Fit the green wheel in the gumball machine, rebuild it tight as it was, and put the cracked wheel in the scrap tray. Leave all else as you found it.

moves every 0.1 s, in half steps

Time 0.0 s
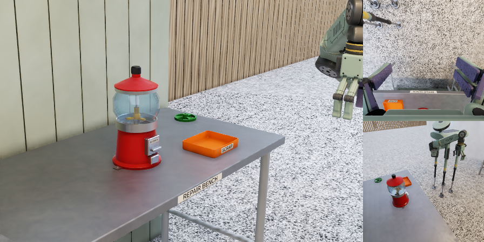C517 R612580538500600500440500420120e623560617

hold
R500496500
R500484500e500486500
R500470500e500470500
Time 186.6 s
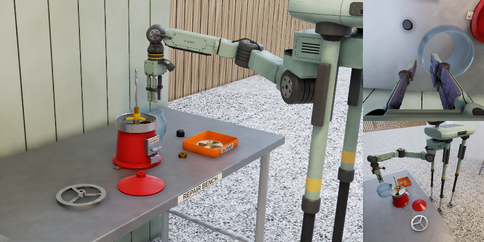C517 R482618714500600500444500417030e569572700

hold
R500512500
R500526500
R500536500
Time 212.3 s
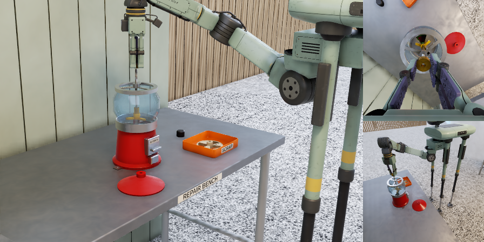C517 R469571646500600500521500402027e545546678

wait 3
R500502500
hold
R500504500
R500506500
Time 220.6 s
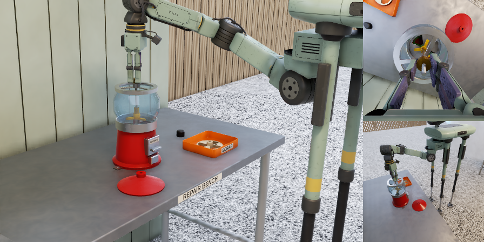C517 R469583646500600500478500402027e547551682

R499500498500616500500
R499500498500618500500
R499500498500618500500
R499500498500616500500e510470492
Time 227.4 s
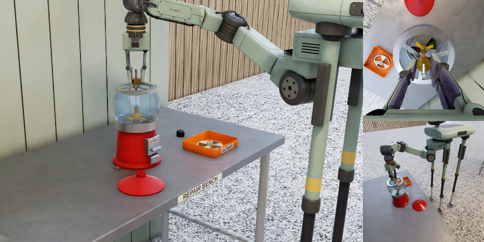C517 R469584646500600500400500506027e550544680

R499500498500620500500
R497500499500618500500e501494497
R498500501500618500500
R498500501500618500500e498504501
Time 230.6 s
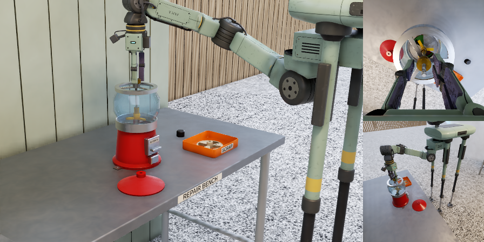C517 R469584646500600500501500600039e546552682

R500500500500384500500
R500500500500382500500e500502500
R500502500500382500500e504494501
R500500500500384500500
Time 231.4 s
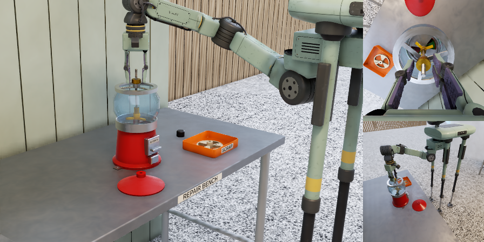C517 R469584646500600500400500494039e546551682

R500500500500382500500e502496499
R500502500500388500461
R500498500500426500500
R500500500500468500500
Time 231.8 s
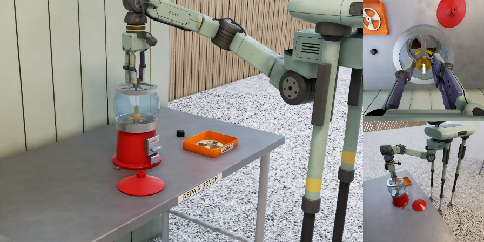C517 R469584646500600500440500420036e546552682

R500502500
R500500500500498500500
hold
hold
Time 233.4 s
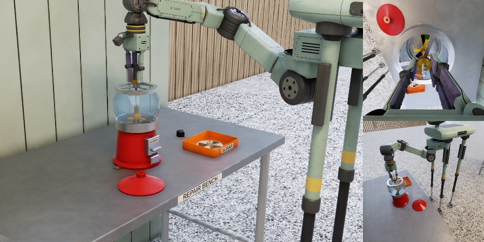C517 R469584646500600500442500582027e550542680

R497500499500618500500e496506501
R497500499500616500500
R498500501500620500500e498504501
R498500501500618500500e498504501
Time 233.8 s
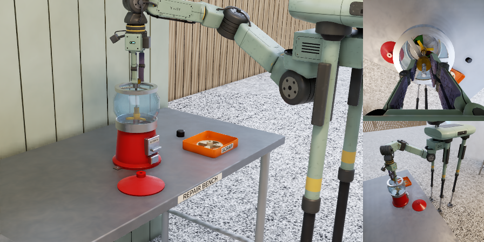C517 R469584646500600500527500596027e550542680

R498500501500618500500e500502500
R500500500500618500500e498502501
R500500500500620500500
R500500500500616500500e498502501
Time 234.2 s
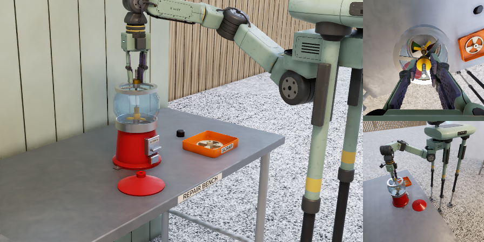C517 R468584646500600500592500539027e551541679

R500500500500618500500
R500500500500618500500e498504501
R500500500500620500500
R500500500500610500512e505488496
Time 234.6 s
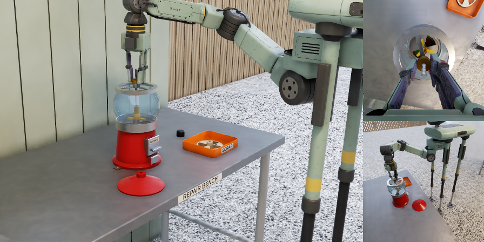C517 R468584646500600500589500454027e551541679

R500500500500570500500
R500500500500524500500
hold
R500500500500492500500
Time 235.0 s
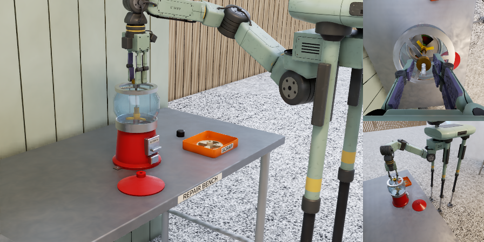C517 R468584646500600500570500429040e551540679

R500500500500452500500
R500500500500408500500
R500500500500388500500
R499500498500386500500
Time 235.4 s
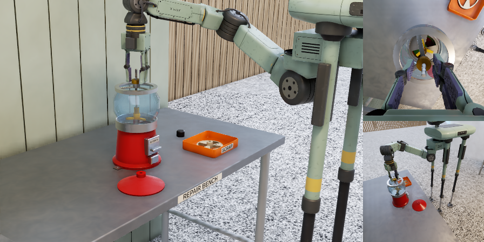C517 R468584646500600500598500478039e550544680

R499500498500386500500
R500502500500384500500
R500502500500384500500
R500500500500382500500
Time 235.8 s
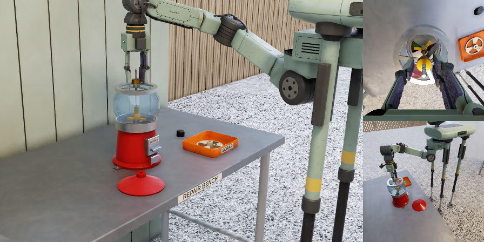C517 R468584646500600500580500560039e548549681

R500500500500384500500e491524503
R502500499500384500500e497514503
R500500500501384502500e503498501
R500500500501384502500
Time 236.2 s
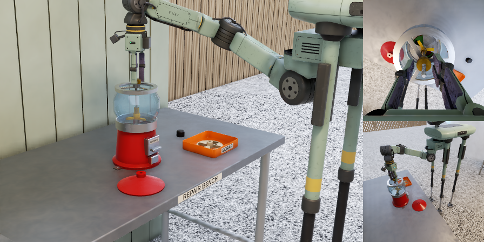C517 R469584646500600500505500600039e547551682

R500500500500386500500e500502500
R500500500500382500500e499494498
R500500500500386500500
R502500499500384500500e498504501
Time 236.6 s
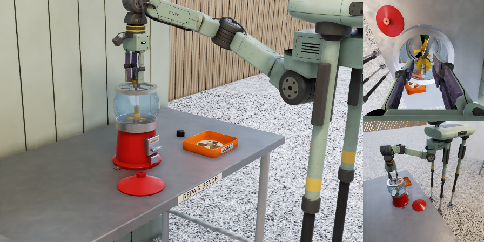C517 R469584646500600500428500569039e546552682

R500500500500384500500e504494499
R500500500500382500500
R500500500500384500500
R500500500500384500500e504494501
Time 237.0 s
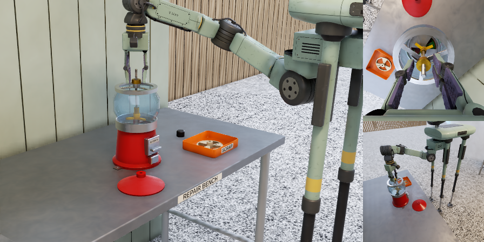C517 R469584646500600500401500490039e546553682

R501500502500382500500
R501498502501384502500
R498502501501384502500e502494499
R498502501502390499461
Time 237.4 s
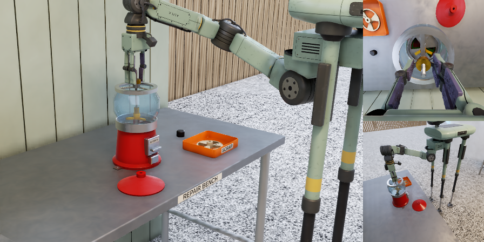C517 R469584646500600500435500424039e547552682

R500498500500426500500
R500500500500470500500
R500502500500492500500
hold
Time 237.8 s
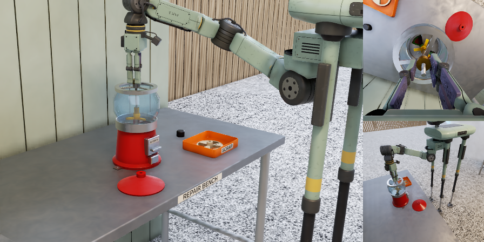C517 R468584646500600500475500403028e546552682

hold
R502500499500548500500
R502502499500594500500
R502502499499614498500
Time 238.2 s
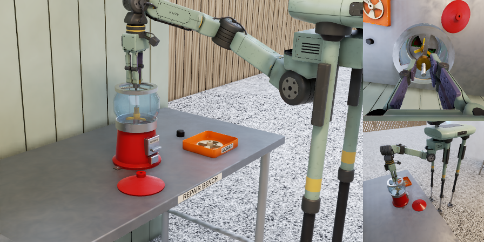C517 R468584646500600500444500417027e547550682

R502502499499614498500e513472495
R501502497500616500500
R501502497500614500500
R501502497500614500500
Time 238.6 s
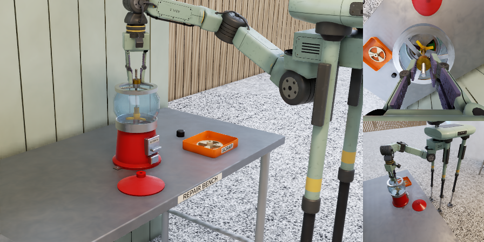C517 R469584646500600500401500488027e549545680

R501500497500614500500
R499500498500616500500e504494499
R499500496500616500500
R499500496500614500500e498504501
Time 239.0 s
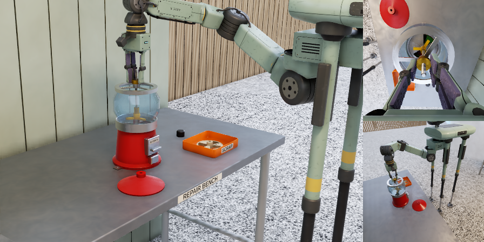C517 R469584646500600500426500567027e550542680

R499500496498616501500
R497500497498614501500e501494497
R497502499500612500500e498506501
R497502499500612500500
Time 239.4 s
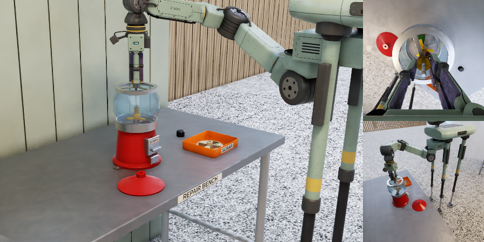C517 R469584646500600500502500600027e550542680

R497502499500614500500e499506503
R497502499500614500500
R497502499500610500500e500502500
R498500501501588502500e498512505
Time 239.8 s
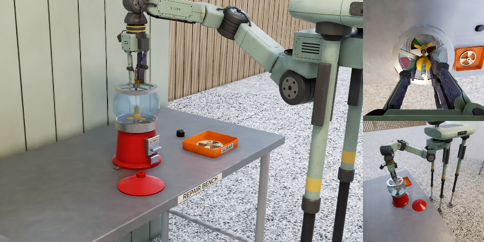C517 R469584646500600500576500565027e550542679

R498500501500564500500
R498500501500546500500
R498500501500532500500
R498500501500528500500
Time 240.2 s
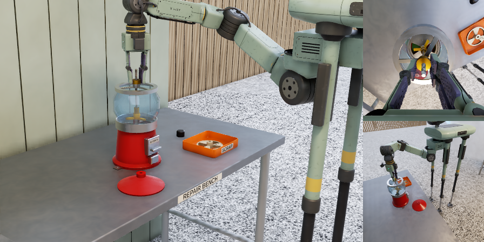C517 R469584646500600500595500533027e550542680

R498500501500526500500
R498500501501520502500
R498500501501514502500
R498500501500512500500
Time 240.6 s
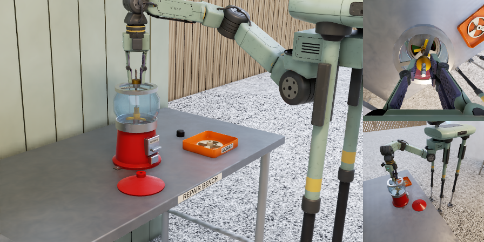C517 R469584646500600500598500519027e551541679

R498500501500510500500
R498500501500510500500e497508503
R499500503500510500500e498512505
R500500500500498500500e501496497
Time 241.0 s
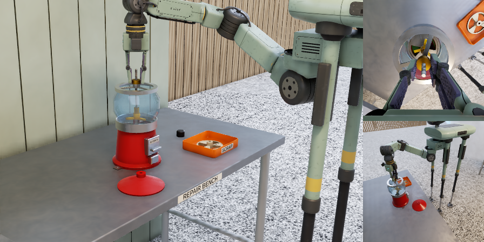C517 R469584646500600500599500512027e550542680

hold
hold
hold
hold
R500500500500498500519
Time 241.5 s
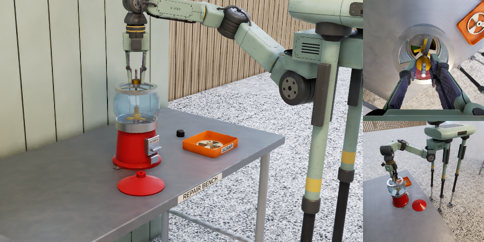C517 R469584646500600500599500514027e551541679

R500496500
R500480500
R500460500
R500446500
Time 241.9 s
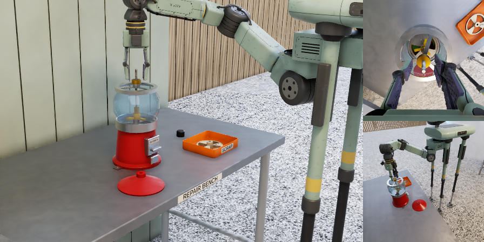C517 R469581646500600500599500515046e551539678

R501442497
R505454483500494500500e492494488
R510472467500484500500e486510496
R516496442500474500500e487512498
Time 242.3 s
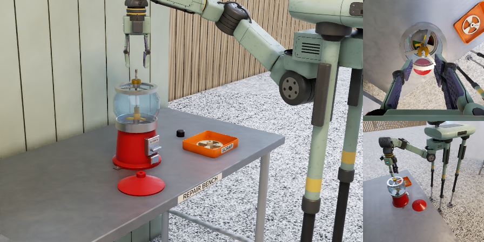C517 R470570642500600499598500520046e549537675

R523518422500466500500e489510498
R527536408500456500500e484516497
R528552403500452500500e477524495
R523568407500450500500
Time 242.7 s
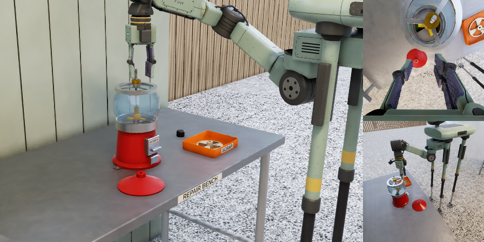C517 R475577623500600500587500549046e545541675

R517580416500446500500
R512592430499442498500
R505600443497442499500
R500606451498442501500
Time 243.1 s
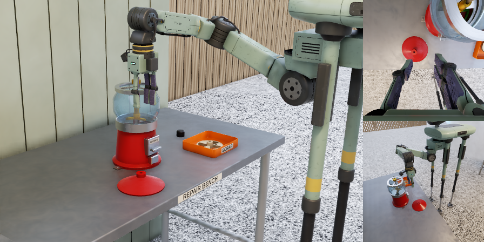C517 R478594609500600500563499578046e538551673

R497608456500442500500e472550493
R497604461500446500500e473546488
R498600465498448501500
R498586469498454501500
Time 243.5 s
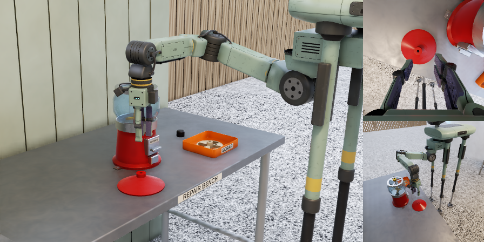C517 R477620598501600500520500598046e531562671

R498570475501464502500
R498548482501474502500
R499532490498482501500
R500516494
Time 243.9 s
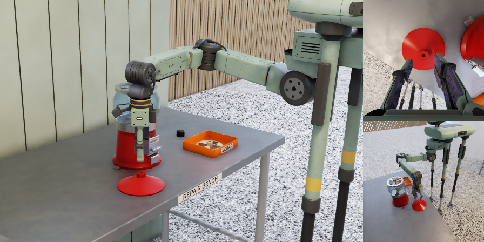C517 R477631594500600500499500600046e528568669

R500504500500498500500
hold
hold
R500518500
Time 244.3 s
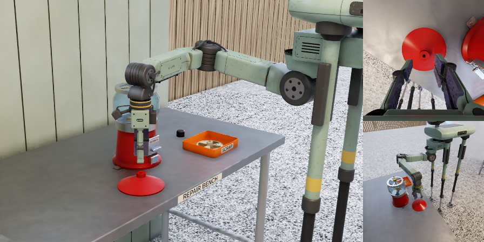C517 R477632594500600500497500600046e528569669

R500536500500502500500
R500550500
R500552500
R500544500
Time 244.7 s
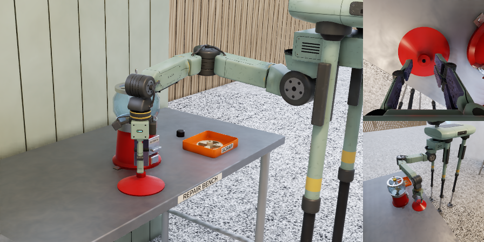C517 R477640594500600500498500600046e528573669

R500528500
R500512500
hold
R500500500
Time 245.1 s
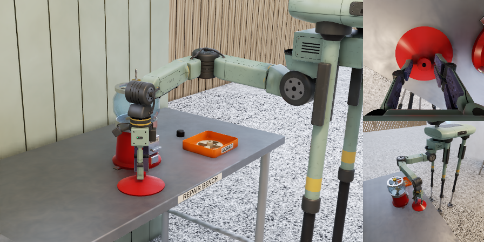C517 R477646594500600500498500600046e527575668

R500500500500500500460
R500502500500500500460
R500502500500500500460
R500500500500500500462
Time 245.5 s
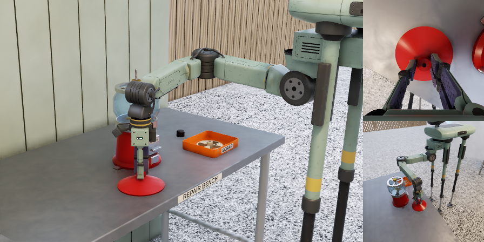C517 R477646594500600500498500600028e527575668

hold
hold
hold
hold
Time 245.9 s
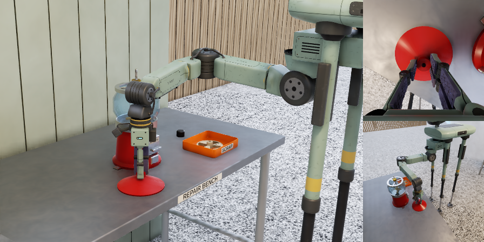C517 R477646594500600500498500600028e527575668

hold
hold
R500478500
R500450500500498500500
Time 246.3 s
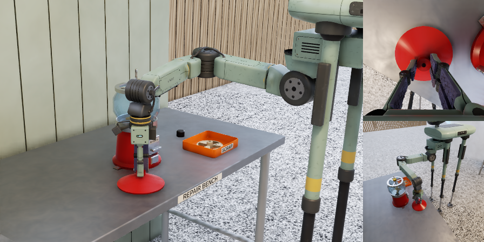C517 R476643594500600500498500600027e527574669

R501422502501494502500
R501400504501488502500
R500384506500480500500
R501380508500476500500e510456499
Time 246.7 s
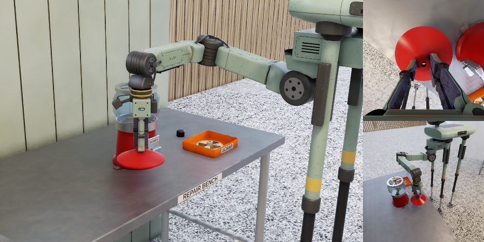C517 R477620595499600500487500599027e529564669

R501376510501474502500e512454498
R500380513501472502500
R498374513499470503500
R499378515498472501500
